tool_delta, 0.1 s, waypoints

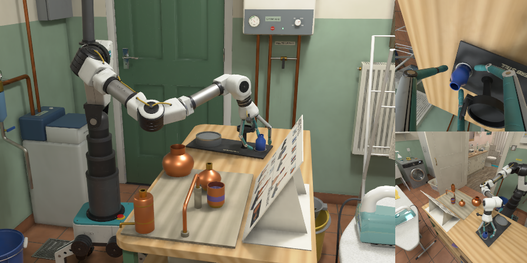R 262 653 1742, 35 91 21, -79 17 59, 78, tips 0 -45 199, 40 23 199, -39 23 199. Base. Camera 1522, 0 33 95, 100 1 0

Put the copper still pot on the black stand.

R480491450500500500501t500500500i500500500m500500500 B500500500
